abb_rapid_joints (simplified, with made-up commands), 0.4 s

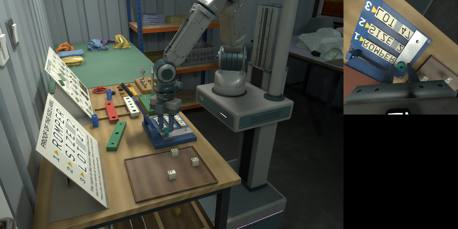R joints -54 33 -38 122 34 36 136, 446 160 64, 0 0 -100, -59 81 0, 33. Torso joints 479. Base. Camera 760 982 569, -34 -82 -46, -92 39 -1
MoveAbsJ [-53.6,32.7,-37.6,122.2,34.1,35.8,136.0], v10, fine, tool0;
g_MoveTo 33.2;
Set_torso [479.1];
Set_base [0.0,0.0,0.0];

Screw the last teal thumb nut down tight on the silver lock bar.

MoveAbsJ [-52.6,28.9,-38.3,123.5,30.4,36.3,130.7], v60, fine, tool0;
g_MoveTo 36.2;
Set_base [0.0,-0.1,0.0];
